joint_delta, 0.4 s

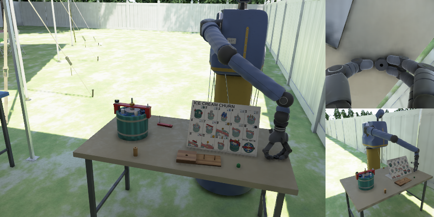R joints 80 -15 -121 52 -60 10 47, 792 277 3, -1 2 -100, -42 91 3, 32, tips 0 -28 159, 15 26 160, -15 27 160. Torso joints 787. Base. Camera 2317 -8 822, -91 -24 -35, -26 97 1

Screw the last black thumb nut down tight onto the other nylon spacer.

R500500500500500500500487t500505500i500492500m500491500 B500500500
